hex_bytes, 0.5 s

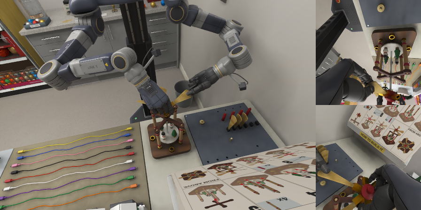R -11 463 385, 23 96 17, 56 1 -83, 35, tips 14 12 125, 15 81 126, 6 43 74, -10 41 66, -21 39 60. L 88 466 454, -85 7 -51, 24 -83 -50, 0, tips 16 -41 124, 21 -53 126, 8 -53 125, -10 -43 56, -22 -42 51. Base. Camera 708, -7 76 65, 100 9 0

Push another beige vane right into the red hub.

7847FC7DF800800800CF780580D80380B7EC7F08008008008008008008008008008097FF7B683A7F28C9FFF7D39288AE819752858819772853800800800800800800800800800
